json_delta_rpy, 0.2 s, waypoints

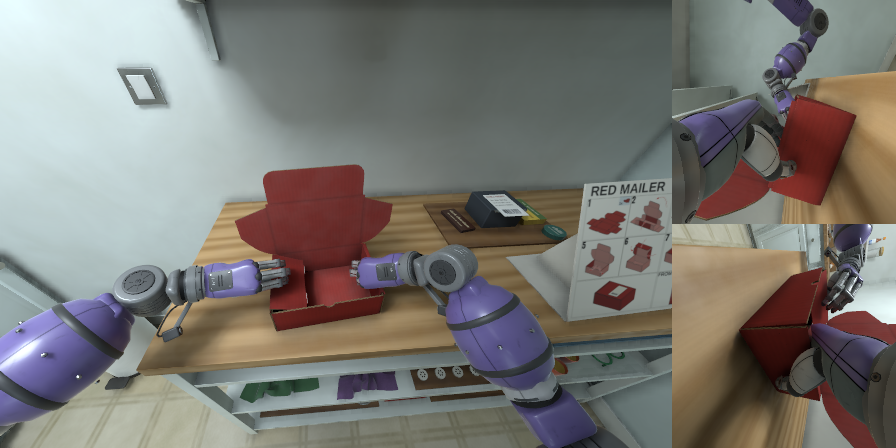R 505 -113 30, 68 1 -74, -6 100 -4, 6, tips 13 38 123, 22 57 125, 4 59 124, -13 57 122. L 473 105 77, 58 -53 -62, 28 84 -46, 31, tips 15 -24 123, 21 -69 125, 4 -71 125, -12 -66 122. Base. Head -4 40. Camera 161 -6 489, 76 -5 -64, -7 -100 0

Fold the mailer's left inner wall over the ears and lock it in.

{"right": {"position": {"x": -0.5, "y": 0.9, "z": -2.1}, "rotation": {"roll": 0.4, "pitch": 0.0, "yaw": 0.3}, "grip": 0.01, "thumb": {"thumb_x": 3.7, "thumb_y": 15.0, "thumb_z": -6.0}, "index": {"index_x": -0.6, "index_y": -5.5, "index_z": -1.8}, "middle": {"middle_x": 0.0, "middle_y": -1.1, "middle_z": 0.0}, "ring": {"ring_x": 0.4, "ring_y": -3.7, "ring_z": -1.6}}, "left": {"position": {"x": 1.8, "y": 0.8, "z": -4.9}, "rotation": {"roll": 4.4, "pitch": -1.7, "yaw": 3.2}, "grip": 0.26, "thumb": {"thumb_x": -0.1, "thumb_y": -3.4, "thumb_z": -0.6}, "index": {"index_x": 0.0, "index_y": 4.2, "index_z": -0.1}, "middle": {"middle_x": 0.0, "middle_y": 0.7, "middle_z": 0.0}, "ring": {"ring_x": 0.0, "ring_y": 0.7, "ring_z": 0.0}}, "base": {"forward": 0.0, "left": 0.1, "turn_left": 0.0}}
